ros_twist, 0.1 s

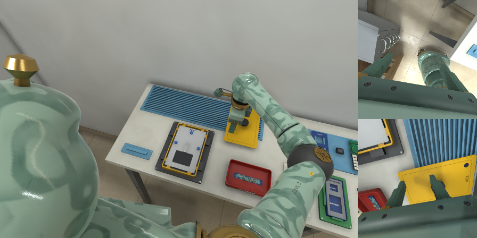R 558 -303 64, -2 1 -100, 98 -18 -2, 55. L 388 323 132, 0 0 -100, 0 -100 0, 110. Base. Camera 64 -167 751, 58 9 -81, 14 -99 -1

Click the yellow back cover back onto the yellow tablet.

right_twist: {linear: {x: 0.119, y: -0.141, z: -0.024}, angular: {x: 0.00, y: 0.00, z: 0.00}}
right_gripper: {position: 0.055}
left_twist: {linear: {x: 0.000, y: 0.000, z: 0.000}, angular: {x: 0.00, y: 0.00, z: 0.00}}
left_gripper: {position: 0.110}
cmd_vel: {linear: {x: 0.000, y: 0.000}, angular: {z: 0.00}}
